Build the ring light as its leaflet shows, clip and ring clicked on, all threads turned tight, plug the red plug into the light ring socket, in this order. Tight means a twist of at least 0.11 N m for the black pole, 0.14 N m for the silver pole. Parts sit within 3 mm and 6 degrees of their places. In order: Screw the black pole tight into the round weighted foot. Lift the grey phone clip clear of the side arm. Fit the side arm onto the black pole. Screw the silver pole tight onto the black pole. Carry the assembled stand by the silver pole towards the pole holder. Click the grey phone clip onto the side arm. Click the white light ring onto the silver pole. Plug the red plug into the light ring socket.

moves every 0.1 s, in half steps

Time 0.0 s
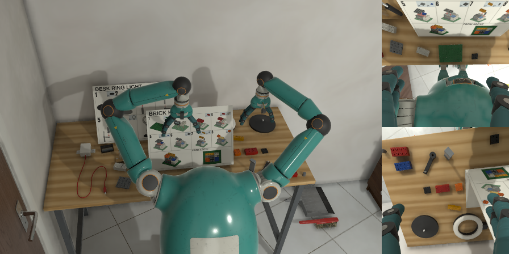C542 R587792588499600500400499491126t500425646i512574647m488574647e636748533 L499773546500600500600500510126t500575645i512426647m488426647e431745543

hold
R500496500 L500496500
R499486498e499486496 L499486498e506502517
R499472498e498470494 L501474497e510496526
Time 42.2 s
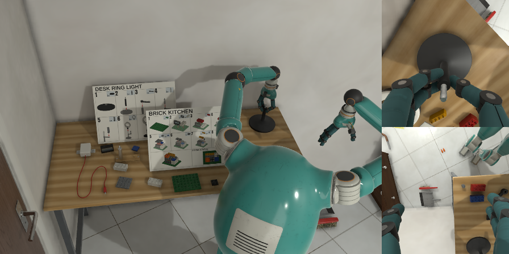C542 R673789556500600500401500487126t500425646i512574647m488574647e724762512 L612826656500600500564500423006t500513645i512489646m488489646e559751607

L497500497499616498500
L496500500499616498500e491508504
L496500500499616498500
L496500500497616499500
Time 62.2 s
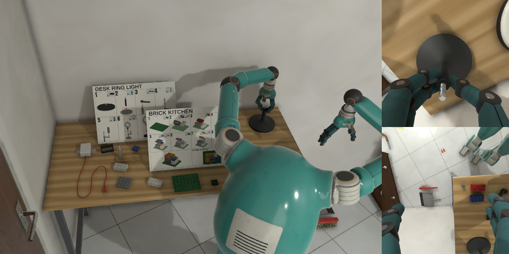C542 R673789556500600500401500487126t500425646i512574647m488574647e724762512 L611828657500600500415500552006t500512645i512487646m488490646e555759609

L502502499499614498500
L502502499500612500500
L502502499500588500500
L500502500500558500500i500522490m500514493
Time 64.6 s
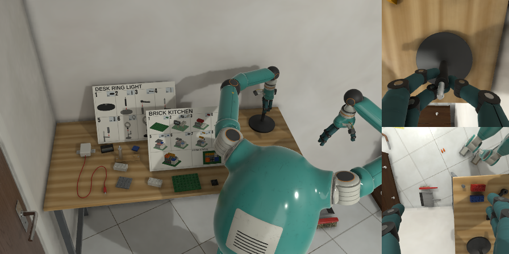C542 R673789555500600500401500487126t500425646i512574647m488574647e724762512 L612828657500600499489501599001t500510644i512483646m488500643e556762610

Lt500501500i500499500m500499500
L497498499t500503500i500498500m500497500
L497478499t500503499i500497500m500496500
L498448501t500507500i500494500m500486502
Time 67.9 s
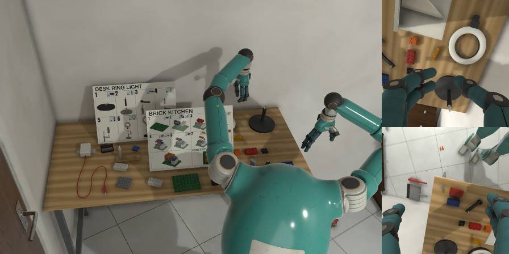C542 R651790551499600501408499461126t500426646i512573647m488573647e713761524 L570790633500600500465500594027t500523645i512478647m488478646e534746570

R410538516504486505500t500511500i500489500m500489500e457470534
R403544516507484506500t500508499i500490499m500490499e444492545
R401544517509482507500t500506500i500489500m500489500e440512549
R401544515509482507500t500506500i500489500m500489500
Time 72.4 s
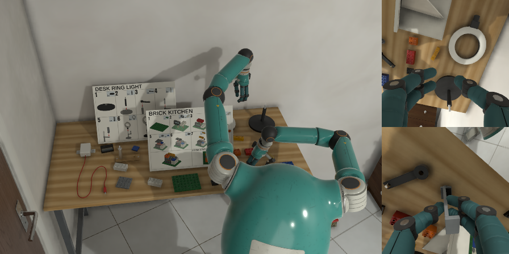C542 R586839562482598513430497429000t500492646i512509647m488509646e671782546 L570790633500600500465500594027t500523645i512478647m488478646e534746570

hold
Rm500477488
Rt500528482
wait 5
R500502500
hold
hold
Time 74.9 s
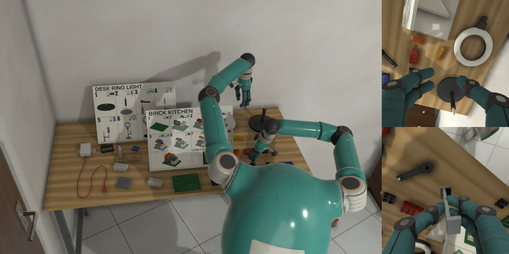C542 R588826562482598513430497428000t500493645i512509646m488509646e671775547 L572794626500600500460500592038t500528645i512473647m488473646e528746570

R541422489 L534552410500476500500
R569436484e562458483 L539558401500470500500e453502488
R590460478 L540560399500466500500t500501500e469498491
R600480476 L540560397499464498500e481500495
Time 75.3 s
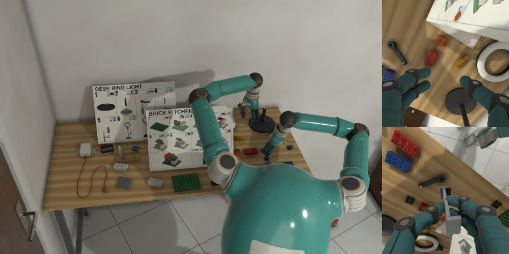C542 R604813558482598513430497428000t500493645i512509646m488509646e685767543 L581807605499600501440499580045t500532645i512469647m488469646e518746567

R602494476497500499500 L540560397499464498500
R602506476 L540560397499464498500
R600518475 L540562397497464499500
R586542480 L540560397498464501500
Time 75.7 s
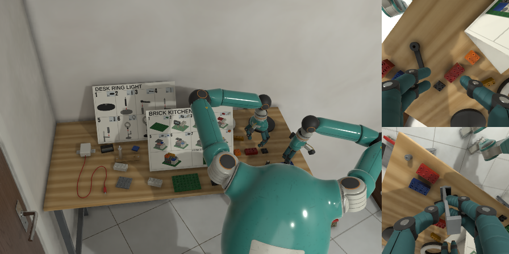C542 R626816553483598513430497428000t500493645i512509646m488509646e706769531 L590821582500600500420500560045t500532645i512469647m488469646e518748568

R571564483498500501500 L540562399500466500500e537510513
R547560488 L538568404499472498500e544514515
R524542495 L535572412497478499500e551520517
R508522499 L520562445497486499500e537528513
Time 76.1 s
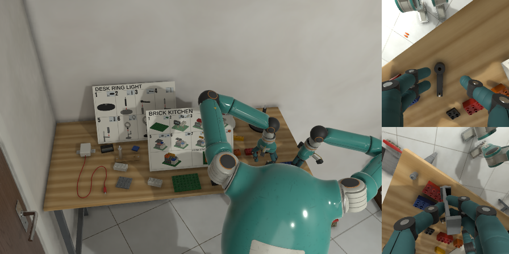C542 R635827551482598512430496428000t500493645i512509646m488509646e716775522 L598834564500600500411500545045t500532645i512469647m488469646e528751571

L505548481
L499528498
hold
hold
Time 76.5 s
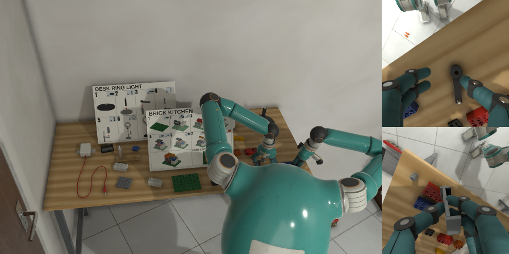C542 R635828551483598512430497428000t500493645i512509646m488509646e716776521 L599841561500600500410500543045t500532645i512469647m488469646e531755572

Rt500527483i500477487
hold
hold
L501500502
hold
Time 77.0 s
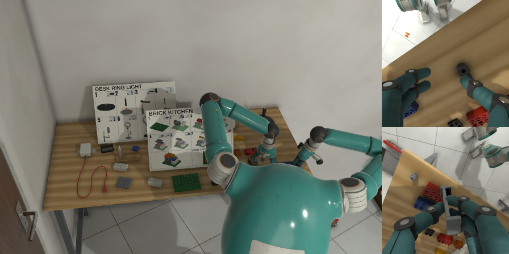C542 R635828551483598512430497428000t500493645i512508646m488509646e716776521 L599841561500600500410500543045t500532645i512469647m488469646e530755572

hold
L492492501500484500500
L482482505501466502500
L478476509501448502500
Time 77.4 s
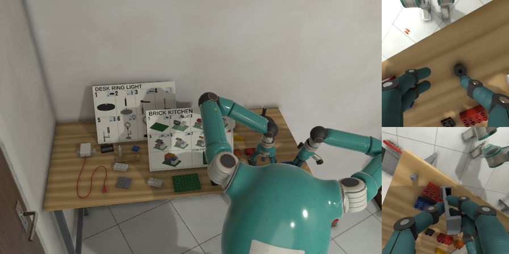C542 R635828551483598512430497428000t500493645i512508646m488509646e716776521 L597839562500600500405500531045t500532645i512469647m488469646e528754572

L476476509500434500500e472478489
L471486509500434500500
L471500509500442500500
L481516505500464500500
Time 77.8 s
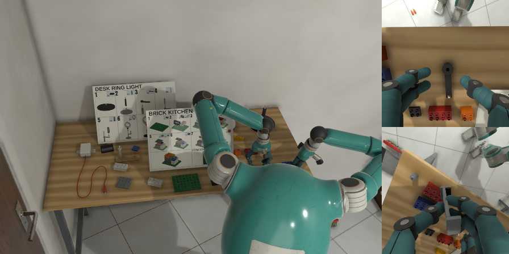C542 R635828551482598512430497428000t500493645i512508646m488509646e716776521 L591836564500600500401500484045t500532645i512469647m488469646e522751570

L494526502
L500520500
hold
hold
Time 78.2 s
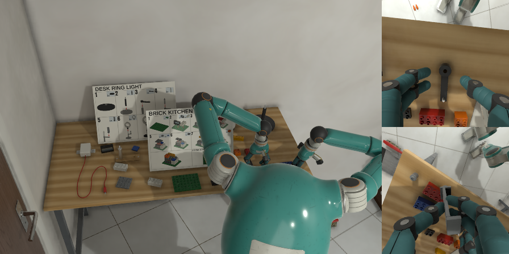C542 R635828551483598512430497428000t500493645i512508646m488509646e716776521 L590839564500600500402500479045t500532645i512469647m488469646e522753570

L502512499t500496500i500505500m500504500
L502524499t500495500
L500532500498500501500t500496500m500504500
L500532500t500493498i500506498m500505499
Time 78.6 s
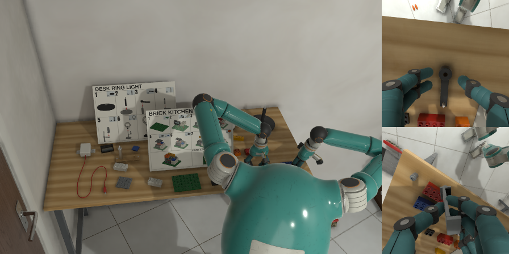C542 R635828551483598512430497428000t500493645i512508646m488509646e716776521 L590844564500600500402500479038t500528645i512473647m488472646e523756571

L500528500t500499500i500501500m500502500
L502522499e508508503
L502518499i500498501e510504503
L500512500
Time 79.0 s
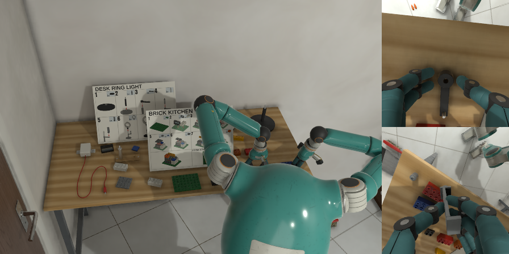C542 R635828551483598512430497428000t500493645i512508646m488509646e716776521 L590849564500600499402499479035t500526645i512475647m488474646e524759572

hold
hold
Lt500496500i500505500m500503500
Lm500504500
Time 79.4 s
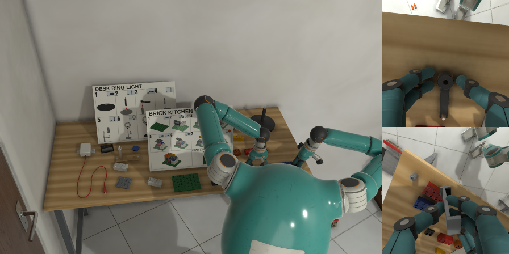C542 R635827551483598512430497428000t500493645i512508646m488509646e716776521 L590850564500600500402500479032t500525645i512476647m488475646e524759572

Lt500495500i500506499
Lt500496500i500506499m500504500
Lt500496500i500505500m500504500
Lt500496500i500504500m500504500
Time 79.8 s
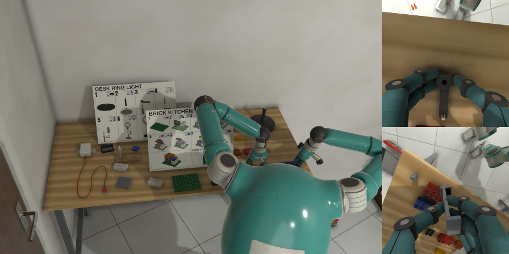C542 R635828551483598512430497428000t500493645i512508646m488509646e716776521 L590850564500600499402500479023t500520645i512482646m488479646e524759572

Lt500496500i500504500m500504500
Lt500498500i500505500m500504500
Lt500499500i500501500m500499500
Lt500488495i500508497m500508497
Lt500477489i500516493m500516494
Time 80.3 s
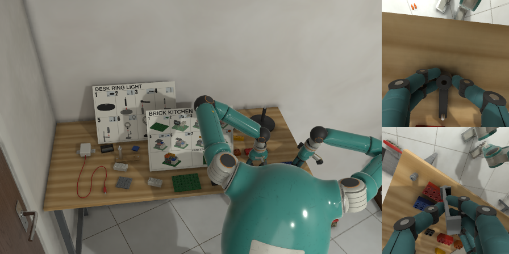C542 R635828551483598512430497428000t500493645i512508646m488509646e716776521 L590850564500600499402500479016t500517645i512485646m488482646e524759572

Lt500470483i500523489m500523490
Lt500473485i500521490m500524489
Li500519491m500526489
Li500512495m500528488
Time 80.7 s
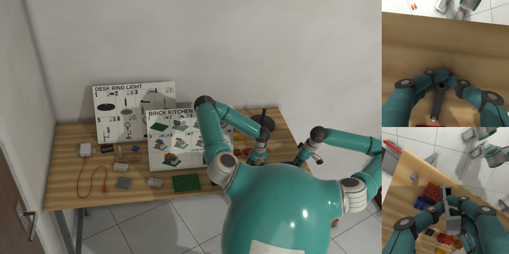C542 R635828551483598512430497428000t500493645i512508646m488509646e716776521 L590850564500600500402500479005t500511642i512499640m488479647e524759572

Rm500476487 Lt500477488i500503499m500532485
Lt500477488i500496504m500534484
Lm500536483
hold
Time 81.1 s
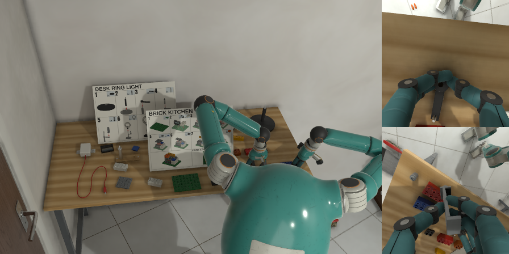C542 R635828551483598512430497428000t500493645i512508646m488509646e716776521 L590850564500600500402500479003t500510643i512502640m488478647e524759572

L500500500
L500496500i500494504m500536482
L500488500t500480489i500492504m500535482
R500500500 L500480500t500486493i500487506m500531485
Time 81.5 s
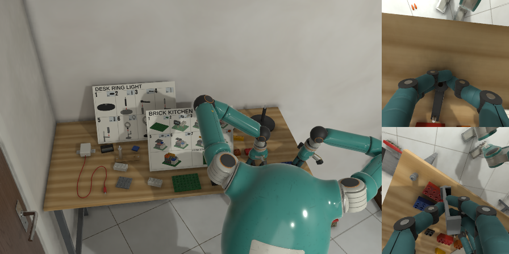C542 R635828551483598512430497428000t500493645i512508646m488509646e716776521 L590848564500600499402500479003t500510643i512502641m488478648e524758572

L500474500
L500474500i500486506
L500484500
L501494502
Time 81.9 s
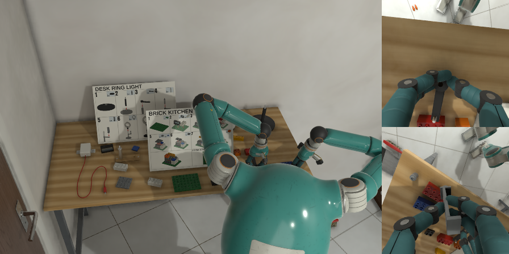C542 R635828551483598512430497428000t500493645i512508646m488509646e716776521 L590843564500600499402500479004t500510643i512501641m488478648e523756571

hold
Lt500486493i500485506m500532484
hold
L500504500
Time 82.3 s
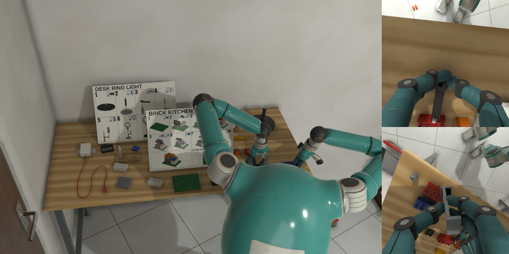C542 R635828551483598512430497428000t500493645i512508646m488509646e716776521 L590843564500600499402500479004t500510643i512501641m488478647e523756571

L500510500i500484507
L500512500
L500512500
L499512498i500483507m500533483
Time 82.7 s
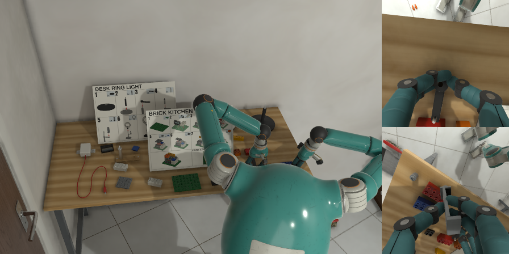C542 R635828551483598512430497428000t500493645i512508646m488509646e716776521 L590846564500600499402500479004t500510643i512501641m488477647e523757571

L499512498
Rt500526484i500476487 L500510500
L500508500
L500508500
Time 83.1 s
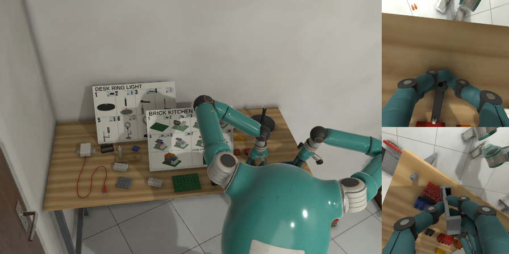C542 R635828551483598512430497428000t500493645i512508646m488508646e716776521 L590848564500600499402500479004t500510643i512501641m488478647e524758572

L500508500t500484492m500534482
L500506500i500484508m500535482
L500506500t500483491m500535481
L500506500m500536481
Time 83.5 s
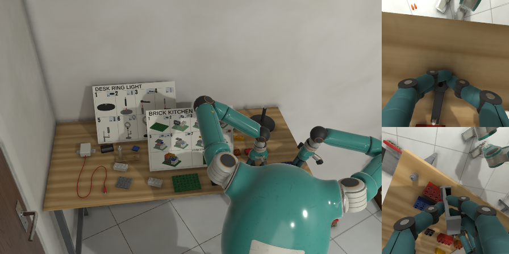C542 R635828551483598512430497428000t500493645i512508646m488508646e716776521 L590849564500600500402500479004t500510643i512501641m488478647e524759572

L500500500t500481490m500537479
Lt500479488m500538478
Li500485507m500537479
Lm500536480
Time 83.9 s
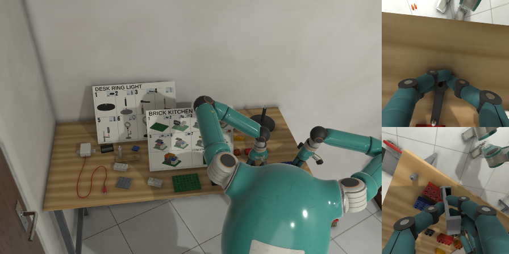C542 R635828551483598512430497428000t500493645i512508646m488508646e716776521 L590849564500600499402500479003t500510643i512501642m488478647e524759572

Lt500480489
hold
Lt500482490i500487506m500534482
Lt500492496i500494503m500517494
L500502500t500501500i500499500m500500501
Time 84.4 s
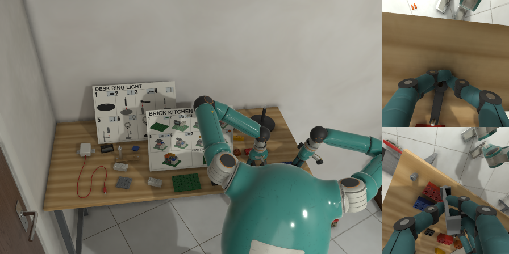C542 R635828551483598512430497428000t500493645i512508646m488508646e716776521 L590849564500600499402500479004t500510643i512501642m488477647e524759572

Lt500502500i500498500m500499500
Lt500503500i500496501m500498500
Lt500503500i500494501m500497499
Lt500512501i500478504m500491499
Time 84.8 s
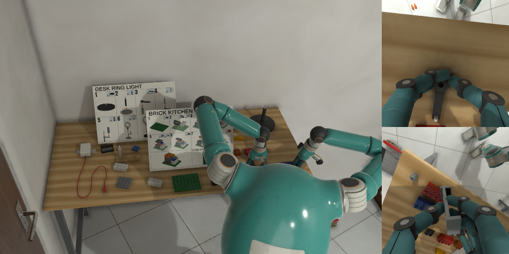C542 R635828551483598512430497428000t500493645i512508646m488508646e716776521 L590850564500600499402500479011t500514643i512497642m488474647e524760572

Lt500512501i500476504
Lt500510502i500481504m500496500
Lt500505501i500490502m500502500
Lt500503501i500496501m500506500
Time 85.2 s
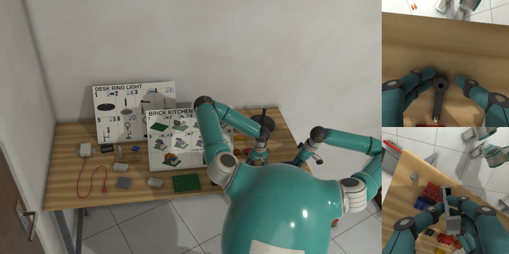C542 R635828551483598512430497428000t500493645i512508646m488508646e716776521 L590850564500600499402500479036t500525645i512476646m488469647e524760572

Lm500506500
Li500498500
hold
hold
L504502505500506500500
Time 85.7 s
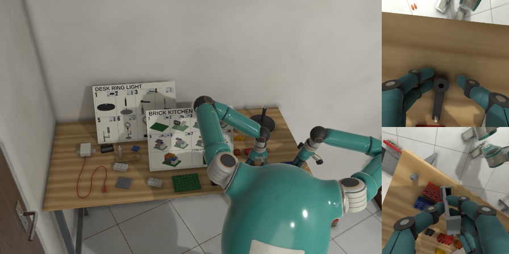C542 R635828551483598512430497428000t500493645i512508646m488508646e716776521 L590850564500600499402500479036t500527645i512474646m488474647e524760572

L506502510502512499500
L506502510502514499500
L505502509500510500500
L502500506500506500500
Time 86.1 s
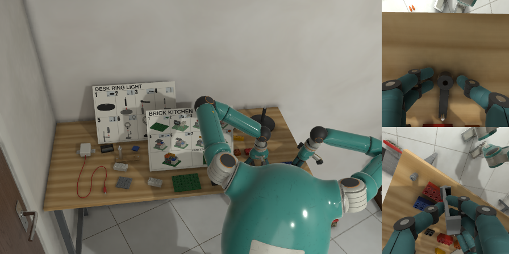C542 R635828551483598512430497428000t500493645i512508646m488508646e716776521 L592850566500600500401500488036t500527645i512474646m488474647e525760572

L501500502
hold
hold
Lt500496499i500503500m500504499
Lt500497500m500504500
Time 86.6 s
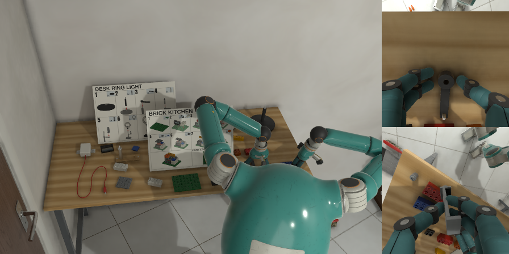C542 R635828551483598512430497428000t500493645i512508646m488508646e716776521 L592850567500600500401500489033t500525645i512475646m488475646e525760572

Lt500495500i500504500m500505500
Lt500496500i500504500m500504500
Lt500496500i500504500m500505500
Lt500496500i500504500m500504500
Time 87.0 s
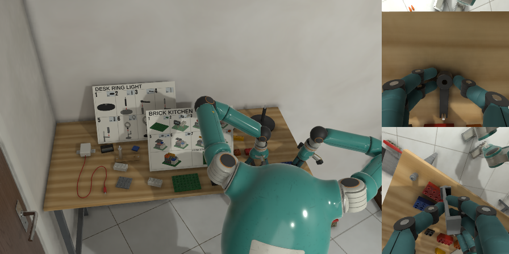C542 R635828551483598512430497428000t500493645i512508646m488508646e716776521 L592850567500600500401500489023t500520645i512479646m488480646e525760572

Li500504500m500503500
Lt500495499m500504499
Lt500486495i500510497m500511496
Lt500485493i500511496m500513495
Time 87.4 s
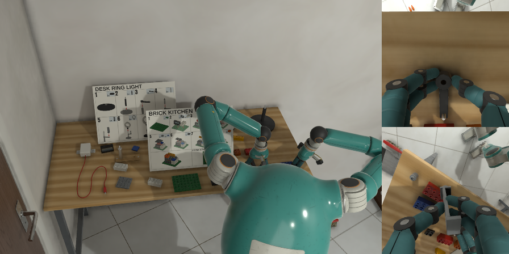C542 R635828551483598512430497428000t500493645i512508646m488508646e716776521 L592850567500600500401500489017t500517645i512483646m488482646e525760572

Lt500488495i500509497m500511496
Lt500489496
Lt500491497i500507498m500511497
Lm500510497
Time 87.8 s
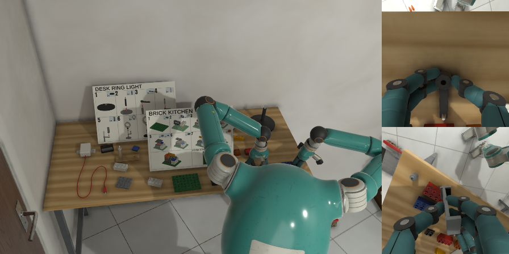C542 R635828551483598512430497428000t500493645i512508646m488508646e716776521 L592850567500600500401500489017t500517645i512483646m488483646e525760572

Lt500491497i500506498
Lt500492497i500505498m500509497
L500496500i500505499m500508498
L500492500t500493498i500504499
L500486500m500507498
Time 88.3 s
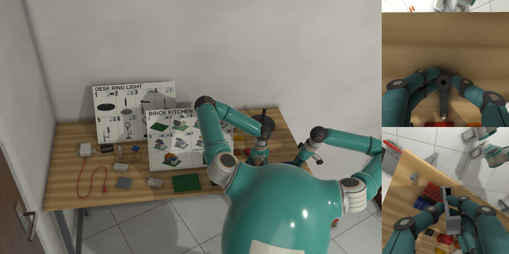C542 R635828551483598512430497428000t500493645i512508646m488508646e716776521 L592849567500600500401500489017t500517645i512483646m488482647e525760572

L500480500t500494498
L500474500t500495498i500503499m500506498
L500474500m500505498
L500484500t500496498i500502499
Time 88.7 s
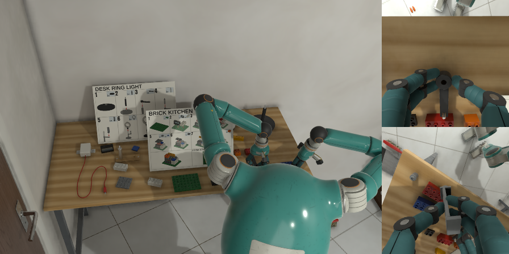C542 R635828551483598512430497428000t500493645i512508646m488508646e716776521 L592844566500600500401500489018t500518645i512483646m488482647e524757571

hold
Lt500495498m500506498
Lt500492498i500505499m500507498
L500496500t500489496i500507498m500510497
L500470500t500488496
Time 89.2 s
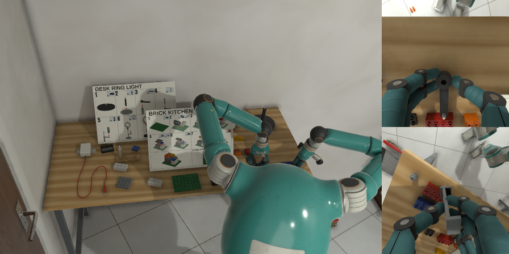C542 R635828551483598512430497428000t500493645i512508646m488508646e716776521 L592843567500600500401500489017t500517645i512483646m488482646e524756571

L500440500t500490497
L500428500t500491497i500506498m500509497e491458487
L498434501t500493498i500505499m500508498e492458486
L500460500t500494498i500503499m500506498e495476491
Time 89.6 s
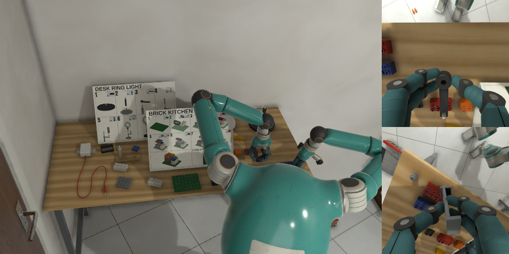C542 R635828551482598512430497428000t500493645i512508646m488508646e716776521 L592829567500600500401500489017t500517645i512483646m488482647e521748569

Lt500495498i500502499
L500500500t500497499m500505499
Li500501500m500504499
Lt500497499 B501500500
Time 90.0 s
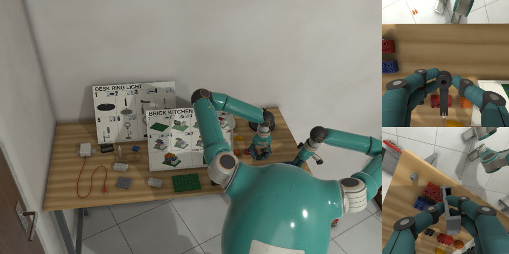C542 R635828551483598512430497428000t500493645i512508646m488508646e716776521 L592828566500600500401500489018t500518645i512483646m488482647e521748568

Lm500505498 B509501500
B523503501
Lm500504498 B538504502
Lt500497499 B548505502
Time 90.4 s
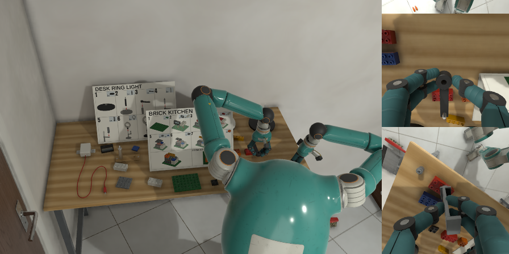C542 R635827556483598513430497428000t500493645i512508646m488508646e717776531 L592827572500600501401500489018t500518645i512483646m488482647e522747577

Lm500504499 B552506501
Lt500496498i500502499m500505498 B548506501
Lt500495498i500503499m500506498 B537504501
Rt500525485i500476486m500476486 B521502501
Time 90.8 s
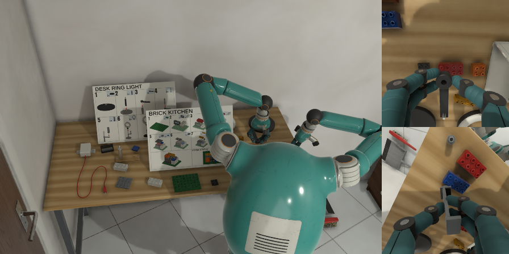C542 R638828581482598512431496428000t500493645i512508646m488508646e719776552 L594828597500600500401500488018t500518645i512483646m488482646e524748598

Lt500492498i500504499m500508498
Lt500491497i500506498m500509497
hold
Li500504499m500508498
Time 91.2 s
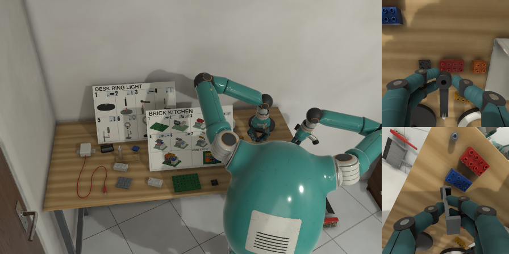C542 R638827581482598512431497428000t500493645i512508646m488508646e719776553 L594827597500600500401500488017t500517645i512484646m488483646e524748599

Lt500493498i500503499m500507498
Lt500494498m500506498
Lt500495498i500502499
Lt500496499m500505499
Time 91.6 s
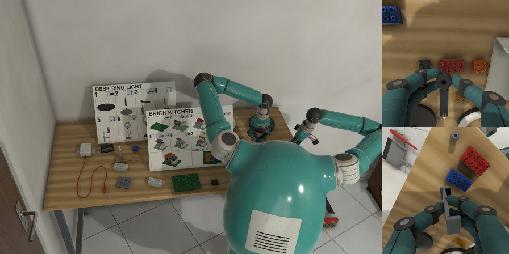C542 R638828582482598512431497428000t500493645i512508646m488508646e719776553 L595828597500600500401500488017t500517645i512483646m488482647e524748599

Li500501500
Li500502500
L503496507500504500500i500501500
L511488528500516500500t500497499m500504499
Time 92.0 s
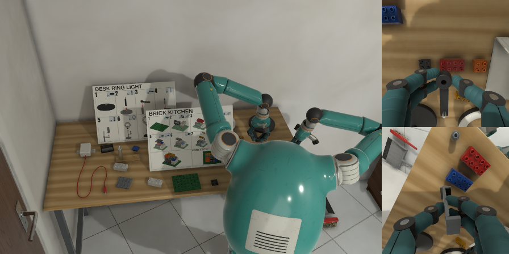C542 R638828582482598512431497428000t500493645i512508646m488508646e719776553 L595827598500600500401500489018t500518646i512483646m488482647e524748599

L518478553500534500500t500498499
L528466579499558498500i500500499m500503499
L532460595499576498500t500499500i500499500
L532460595499584498500e538504509
